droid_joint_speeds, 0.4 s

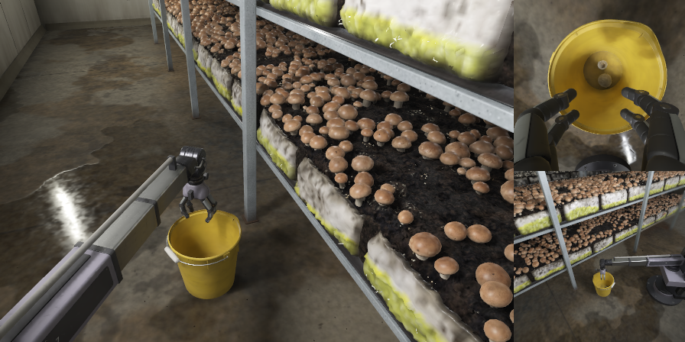R joints -9 170 171 0 -90 91, 863 122 343, 0 0 -100, 13 -99 0, 65, tips 18 -40 146, 18 40 147, -18 41 147, -18 -40 147. Torso joints 259. Camera 17 -509 1193, 76 36 -54, 42 -91 0

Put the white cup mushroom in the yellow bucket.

[0.00, 0.000, 0.000, 0.00, 0.00, 0.00, 0.49, 0.000, 0.000, 0.000, 0.000, 0.000, 0.000, 0.000, 0.000, 0.000, 0.000, 0.000, 0.000, 0.081]
